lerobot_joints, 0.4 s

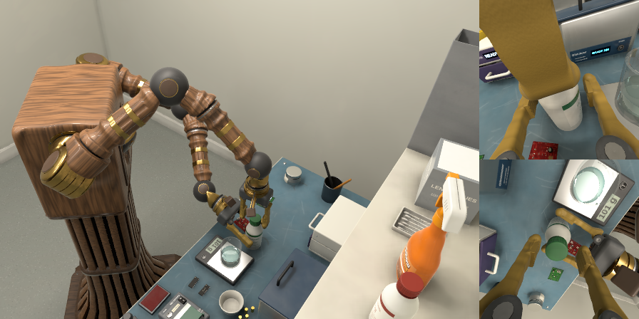R joints 130 -18 -23 93 -139 47 94, 514 -256 996, 2 -1 -100, -82 58 -2, 56. L joints 77 -14 60 68 -10 42 116, 522 -259 920, 70 -65 -29, -68 -73 1, 72. Torso joints 449. Camera 325 -973 1910, 14 72 -68, 99 -15 4
{"right_j1.pos": 129.8, "right_j2.pos": -18.4, "right_j3.pos": -22.8, "right_j4.pos": 93.1, "right_j5.pos": -139.3, "right_j6.pos": 46.5, "right_j7.pos": 94.2, "right_grip.pos": 56, "left_j1.pos": 77.4, "left_j2.pos": -14.4, "left_j3.pos": 59.6, "left_j4.pos": 68.5, "left_j5.pos": -10.4, "left_j6.pos": 42.1, "left_j7.pos": 115.8, "left_grip.pos": 72, "t1.pos": 448.5}

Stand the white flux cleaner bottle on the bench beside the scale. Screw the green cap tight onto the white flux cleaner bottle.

{"right_j1.pos": 130.2, "right_j2.pos": -18.4, "right_j3.pos": -23.2, "right_j4.pos": 92.6, "right_j5.pos": -139.3, "right_j6.pos": 48.1, "right_j7.pos": 95.2, "right_grip.pos": 56, "left_j1.pos": 77.9, "left_j2.pos": -13.6, "left_j3.pos": 59.6, "left_j4.pos": 70.8, "left_j5.pos": -10.3, "left_j6.pos": 43.5, "left_j7.pos": 115.6, "left_grip.pos": 72, "t1.pos": 448.5}
